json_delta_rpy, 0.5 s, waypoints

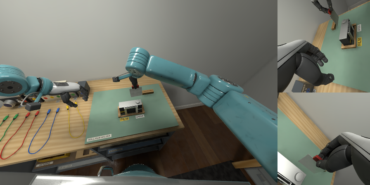R 507 33 203, 0 -9 -100, 98 21 -2, 2, tips 15 38 124, 21 55 125, 5 56 126. L 398 294 195, 0 0 -100, -81 59 0, 34, tips 15 -22 124, 21 -71 126, 4 -71 125. Base. Head 2 48. Camera 136 2 557, 67 2 -74, 3 -100 0

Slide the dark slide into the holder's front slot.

{"right": {"position": {"x": -50.1, "y": 36.6, "z": -6.0}, "rotation": {"roll": -1.9, "pitch": 0.5, "yaw": -0.5}, "grip": 0.00, "thumb": {"thumb_x": 1.9, "thumb_y": 21.5, "thumb_z": -8.7}, "index": {"index_x": -0.9, "index_y": -12.0, "index_z": -4.8}, "middle": {"middle_x": 0.2, "middle_y": -7.3, "middle_z": -3.2}}, "left": {"position": {"x": 0.3, "y": -0.9, "z": -0.3}, "thumb": {"thumb_x": 0.2, "thumb_y": -0.1, "thumb_z": 0.0}, "index": {"index_x": 0.7, "index_y": -0.5, "index_z": -0.2}, "middle": {"middle_x": 0.0, "middle_y": 0.1, "middle_z": 0.0}}, "base": {"forward": -0.1, "left": 0.0, "turn_left": 0.0}, "head": {"pan": 0.2, "tilt": 0.0}}
